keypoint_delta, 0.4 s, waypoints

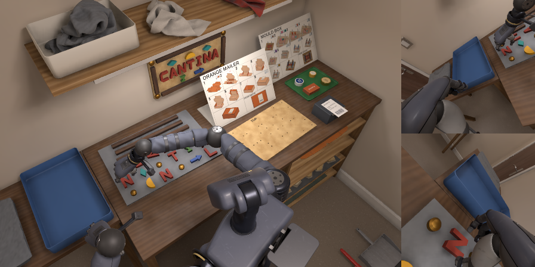R -372 1190 751, -15 96 24, -84 0 -54, 34, tips 15 13 124, 15 81 125, 6 44 75, -10 40 66, -22 39 60. L -325 994 384, 0 100 0, 74 0 -67, 96, tips 15 12 123, 21 -106 124, 4 -106 125, -13 -107 122, -28 -104 102. Base. Camera 1246, -2 76 65, 100 3 0

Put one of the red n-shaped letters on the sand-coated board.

R498528500495500499502499504t500500500i501500500m500500500r500500501l500500500 L501500500 B500500500
